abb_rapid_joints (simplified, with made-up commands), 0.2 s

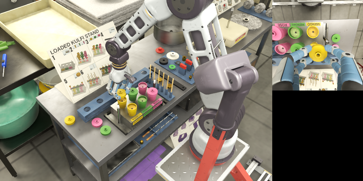R joints -10 20 122 1 39 -81, 668 84 178, -1 1 -100, 0 100 1, 32, tips 19 -22 146, 18 26 146, -18 25 146, -18 -23 146. Torso joints 503. Camera 36 609 992, 51 -50 -70, -70 -72 0
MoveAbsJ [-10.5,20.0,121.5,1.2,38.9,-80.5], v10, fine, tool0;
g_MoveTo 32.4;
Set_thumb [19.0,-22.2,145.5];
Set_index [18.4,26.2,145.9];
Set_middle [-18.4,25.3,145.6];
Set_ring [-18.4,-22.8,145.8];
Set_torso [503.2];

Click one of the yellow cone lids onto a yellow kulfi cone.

MoveAbsJ [-8.7,21.8,120.8,0.6,37.7,-81.8], v150, fine, tool0;
g_MoveTo 17.7;
Set_thumb [18.7,-10.1,141.3];
Set_index [18.4,6.0,139.5];
Set_middle [-18.4,6.5,140.0];
Set_ring [-18.4,-3.8,139.2];
